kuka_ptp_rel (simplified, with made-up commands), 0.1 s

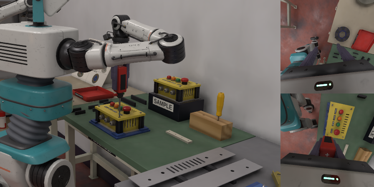R joints 108 69 -82 140 -66 100 5, 269 -245 220, 0 0 -100, 94 -35 0, 42. L joints 110 71 -76 125 115 -112 -28, 315 300 279, 0 0 -100, 100 4 0, 84. Torso joints 398. Base. Camera -907 -1059 598, 82 50 -27, 53 -85 3

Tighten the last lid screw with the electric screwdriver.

R: PTP_REL {A1 0.35, A2 -0.08, A3 0.48, A4 -0.07, A5 0.71, A6 0.41, A7 -0.93}
R: GRIP(31.7)
L: PTP_REL {A1 0.04, A2 0.14, A3 0.05, A4 0.12, A5 0.06, A6 -0.01, A7 0.00}
